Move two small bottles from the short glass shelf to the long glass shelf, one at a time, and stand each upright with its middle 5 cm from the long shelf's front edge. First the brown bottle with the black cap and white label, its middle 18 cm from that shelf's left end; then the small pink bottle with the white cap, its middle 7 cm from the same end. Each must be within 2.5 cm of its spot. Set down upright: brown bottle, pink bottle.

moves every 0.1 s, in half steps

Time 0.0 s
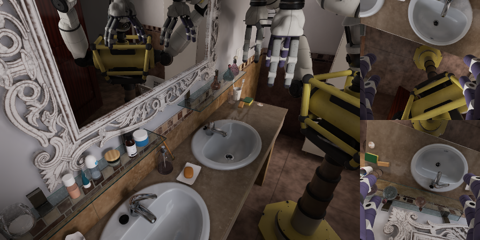C533 R600585551500600500470500405202t529383735i529616735m471616735r471384735e675544631 L601581464500600500530500595202t529617735i529383735m471383735r471617735e678531381

Lt500499500i500501500m500501500r500499500
L494502496t500488500i500512500m500512500r500488500
L483504492501500502500
L468506488t500490500i500511500m500511500r500489500
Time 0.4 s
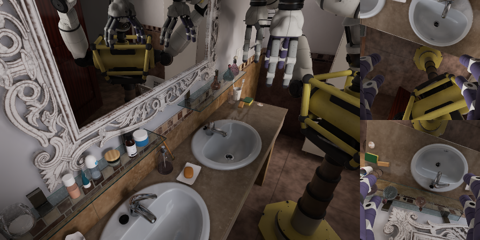C533 R600585551500600500470500405202t529383735i529616735m471616735r471384735e675544631 L599581463499600500530500595188t529607735i529394735m471394735r471607735e677531380

L457508482502500504500t500494500i500511500m500511500r500489500
L444512477502500505500t500495500i500511500m500511500r500489500e482510490
L434514470504500509500t500494500i500511500m500511500r500489500e483510486
L423514466503502512500t500493500i500511500m500511500r500489500e478512481
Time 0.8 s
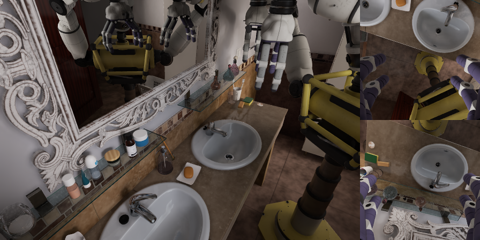C533 R600585551500600500470500405202t529383735i529616735m471616735r471384735e675544631 L586584457495600502530499595165t529598735i529408735m471408735r471593735e672534378

L412518461504502514500t500492500i500511500m500511500r500489500e476514476
L408518460505500515500t500492500i500511500m500511500r500489500e477514473
L408520460506500517500t500492500i500511500m500511500r500489500e480514470
L408520460505500520500t500491500i500511500m500511500r500489500e483514468
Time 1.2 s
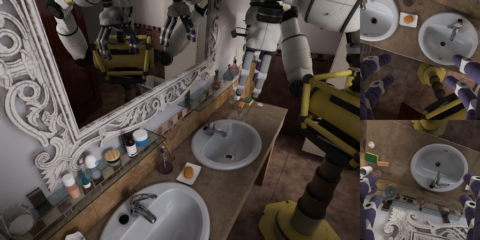C533 R600585551500600500470500405202t529383735i529616735m471616735r471384735e675544631 L568587450488599505531499595144t529589735i529420735m471420735r471580735e666538374

L409520460505502520500t500491500i500511500m500511500r500489500e484514465
L409520460507502521500t500491500i500511500m500511500r500488500e487512462
L409518460507500521500t500491500i500512500m500512500r500488500
L409520460505500522500t500490500i500512500m500512500r500488500
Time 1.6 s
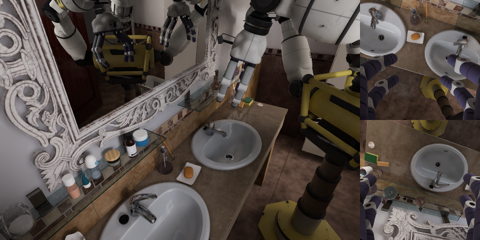C533 R600585551500600500470500405202t529383735i529616735m471616735r471384735e675544631 L545592441474596510532499595115t529576735i529435735m471435735r471565735e661542367

L408520462506502524500t500490500i500512500m500512500r500488500
L408520460506502524500t500490500i500512500m500512500r500488500e488516459
L407520459508500523500t500489500i500512500m500512500r500488500e488516464
L405520459508500523500t500488500i500512500m500512500r500488500e485520463
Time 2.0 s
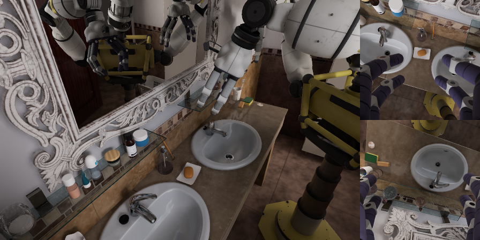C533 R600585551500600500470500405202t529383735i529616735m471616735r471384735e675544631 L528596434463592514534499594091t529564735i529448735m471448735r471552735e656547361

L405522459508502523500t500488500i500511500m500511500r500489500e482524460
L408522460508502523500t500488500i500506500m500506500r500494500e481526463
L408520460506500524500t500487500i500504500m500504500r500496500
L408520460506500524500t500498500
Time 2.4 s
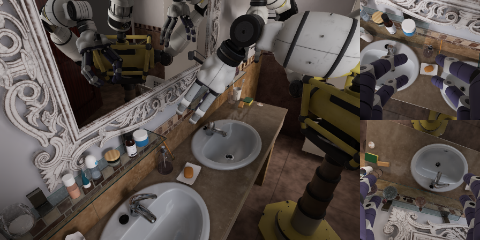C533 R600585551500600500470500405202t529383735i529616735m471616735r471384735e675544631 L504601424450584520535499594063t529546735i529458735m471458735r471542735e650554355

L406520461507500521500t500494498i500512497m500512497r500489497
L405520459507500521500t500495500i500501500m500501500r500499500
L403520460507500521500t500491498i500509498m500508498r500492498e468540483
L407520463506500519500t500497500i500495501m500495501r500505501e467540491
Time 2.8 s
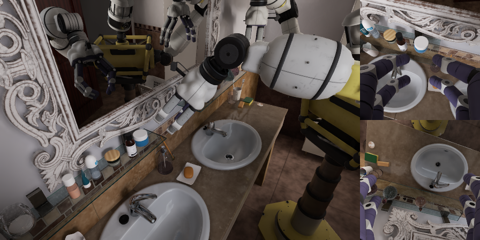C533 R600585551500600500470500405202t529383735i529616735m471616735r471384735e675544631 L484605416441577524536498593049t529540734i529465734m471465733r471536733e641563351

L405518464504500518500
L407518463504500518500t500501501i500494501
L414518464503500516500t500501501
L424514468504498514500
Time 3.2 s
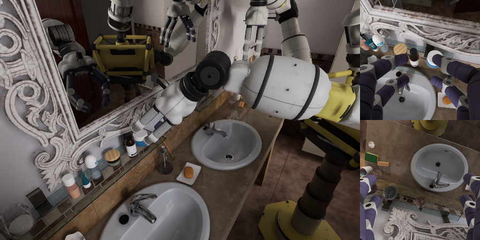C533 R600585551500600500470500405202t529383735i529616735m471616735r471384735e675544631 L465609408435571527538499593056t529541735i529460734m471460734r471540734e631576353

L437510478502498510500
L451506485501498508500
L464504488
L479502492501498506500
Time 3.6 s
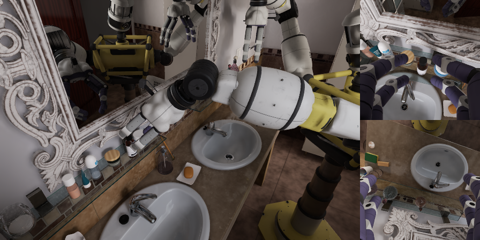C533 R600585551500600500470500405202t529383735i529616735m471616735r471384735e675544631 L455611405433568528538499593056t529541735i529460734m471460734r471541734e624585359

L490500498
hold
hold
L500498500
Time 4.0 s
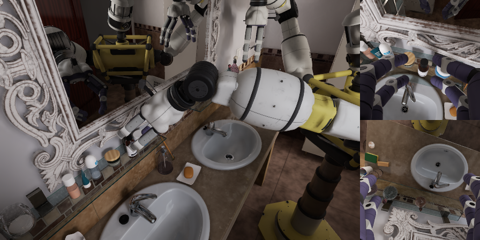C533 R600585551500600500470500405202t529383735i529616735m471616735r471384735e675544631 L455611405431567528537500593056t529541735i529460734m471460734r471541734e624585358

hold
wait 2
L500498500
hold
hold
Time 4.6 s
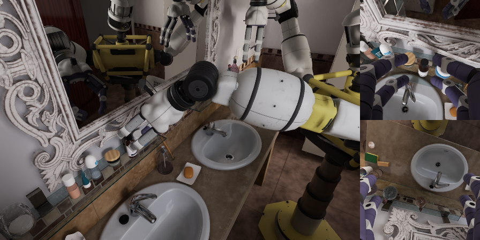C533 R600585551500600500470500405202t529383735i529616735m471616735r471384735e675544631 L455610404431567528537500593056t529541735i529460734m471460734r471541734e624585358

hold
L493506510498502501500t500495500i500505500m500504500r500496500
L487514519498504501500
L484530523500508500500t500495500m500504500r500496500
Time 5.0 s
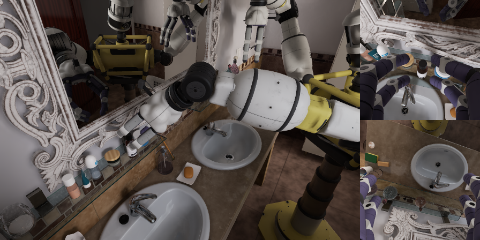C533 R600585551500600500470500405202t529383735i529616735m471616735r471384735e675544631 L453612407432567529540500592048t529537735i529464734m471463734r471537734e623587360

L484546518500510500500t500499500i500500501m500499500r500501500
L490556507t500495499i500507499m500507499r500493499
L497560503t500499500i500502500m500502500r500497500e505504467
L502548499t500495499i500508498m500507499r500493499
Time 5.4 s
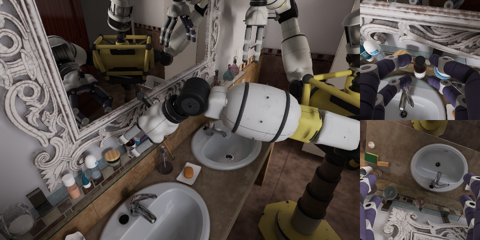C533 R600585551500600500470500405202t529383735i529616735m471616735r471384735e675544631 L451624409433567531543500590040t529533734i529467734m471467734r471533734e621591359

L501534497t500501501i500498501m500499501r500501501
L501518497
hold
Lt500501500i500499500
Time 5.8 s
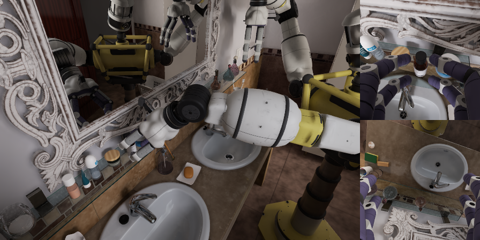C533 R600585551500600500470500405202t529383735i529616735m471616735r471384735e675544631 L451627409433567532543500590042t529534735i529466735m471466735r471534735e621592356

hold
L501500502
hold
Lt500487500i500512500m500512500r500488500
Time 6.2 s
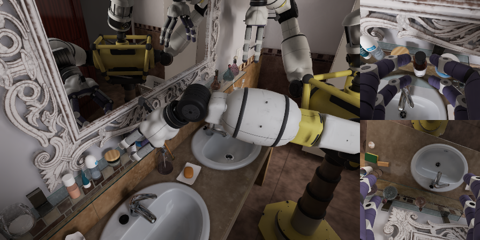C533 R600585551500600500470500405202t529383735i529616735m471616735r471384735e675544631 L452627409433567532543500590042t529534735i529467735m471466735r471534735e621592356

hold
Lt500487500i500513500m500513500r500487500
Li500506500m500506500r500494500
Lt500500499i500500499m500505500r500494500
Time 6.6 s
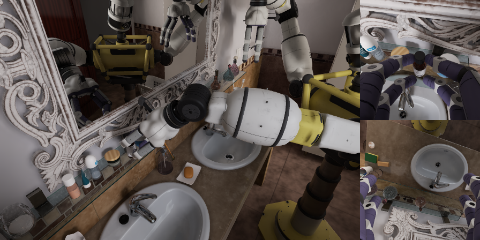C533 R600585551500600500470500405202t529383735i529616735m471616735r471384735e675544631 L452627409433567532543500590020t529522736i529476736m471480735r471520735e621592356

Lt500493497i500509496m500506497r500494497
Lt500488495i500517493m500513494r500488494
Lt500484494i500523491m500517492r500483492
Lr500487494
